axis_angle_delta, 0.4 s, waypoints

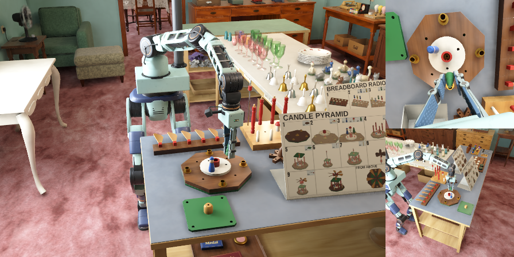R 665 225 94, -1 0 -100, -98 -18 1, 26. Base. Camera 1815 -101 794, -88 14 -45, 17 99 -2

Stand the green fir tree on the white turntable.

position: 0.7 -1.2 -1.1; rotation: -0.24 -0.82 -0.52 0.3; gripper: 1.7
base: 0.0 0.0 0.0
